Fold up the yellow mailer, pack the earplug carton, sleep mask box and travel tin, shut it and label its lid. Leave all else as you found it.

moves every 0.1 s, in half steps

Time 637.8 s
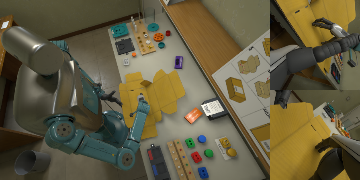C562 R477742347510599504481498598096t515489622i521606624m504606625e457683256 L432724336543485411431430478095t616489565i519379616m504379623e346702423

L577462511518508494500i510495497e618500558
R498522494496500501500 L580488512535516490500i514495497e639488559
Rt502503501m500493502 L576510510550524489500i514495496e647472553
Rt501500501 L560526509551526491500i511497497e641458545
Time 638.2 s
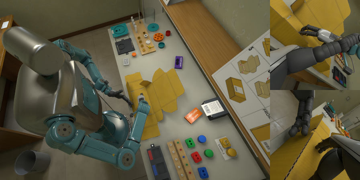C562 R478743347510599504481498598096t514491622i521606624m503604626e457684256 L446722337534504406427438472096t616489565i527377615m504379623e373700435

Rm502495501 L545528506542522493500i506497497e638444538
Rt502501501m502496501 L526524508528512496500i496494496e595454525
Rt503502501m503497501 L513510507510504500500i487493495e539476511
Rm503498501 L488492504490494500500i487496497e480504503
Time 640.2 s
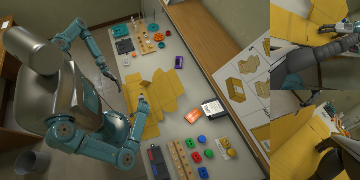C562 R478743347511599503481499598096t516492623i521606624m505605625e457683256 L421725374487520403424435497095t616489565i523380617m504379623e374657466

Rm501503501 L517512571512530509500e521466507
L529522576509532511500e520492500
Rm501503501 L524520557507524509500e516504498
Rt502500500 L512506526e509502498
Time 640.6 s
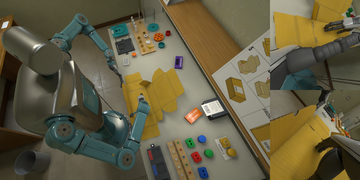C562 R478743347510599504481498598096t517492623i521606624m505605626e457683256 L424728388467525409428431507095t616489565i523380617m504379623e378653466

Rm500504500
hold
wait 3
Rt501500500
Rm500503500
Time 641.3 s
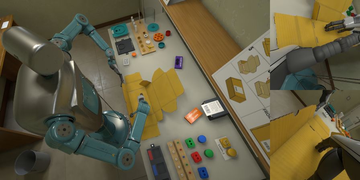C562 R478743347510599503481499598096t516492623i521606624m504607625e457683256 L424728389466525409428431508095t616489565i523380617m504379623e378653466

Li500502502
Li500504503
hold
Rm500502500 Li500499500
Li500497498
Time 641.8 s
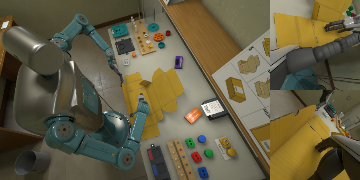C562 R478743347510599503481499598096t516493622i521606624m504607625e457683256 L424728389466525409428431508093t616489565i523383619m504379623e378653466

Li500497498
hold
Rm500501500
hold
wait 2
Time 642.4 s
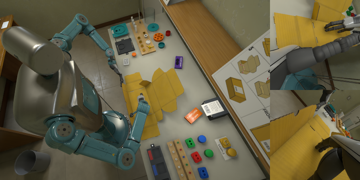C562 R477743347510599503481499598096t516492622i521606624m504607625e457683256 L424728389466525409428431508093t616489565i522384620m504379623e378653466

L515494491500492500500
L533486480500488500500
Rt501500500m501500501 L550478479500490500500i501494496
L559474482500498500500i501492495
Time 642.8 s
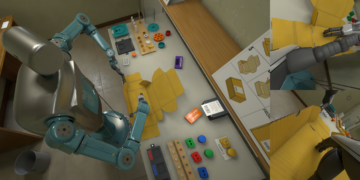C562 R477743347510599503481499598096t516492622i521606624m504607625e457683256 L432725385472525407428430503093t616489565i522383619m504379623e381652466

L560476476500504500500i502492495
L555478463500512500500i503492495
L543488451500520500500i505492495
L531496446500526500500i505492495e576504471
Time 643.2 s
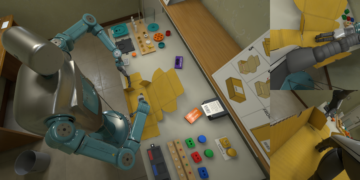C562 R478743347510599503481499598096t516492622i521606624m504607625e457683256 L441721377462525411429430511096t616489565i524377616m504379623e394652463

Rm500499501 L510506444500526500500i504493495e568508470
L492514448499524498500i499501501e550512474
L487514467499514498500i497505504e525512483
L495504491500504500500i497505504e505504496
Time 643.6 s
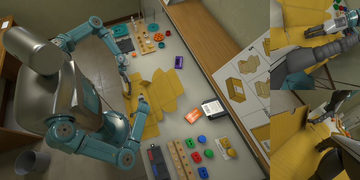C562 R477743347510599503481499598096t516492622i521606624m504607625e457684256 L440723369450525417431431520096t616489565i524378616m504379623e405654457

L506494518500492500500i498503502e485496509
L513488540500484500500i499502501
L506490554498480501500
L493494556498480501500
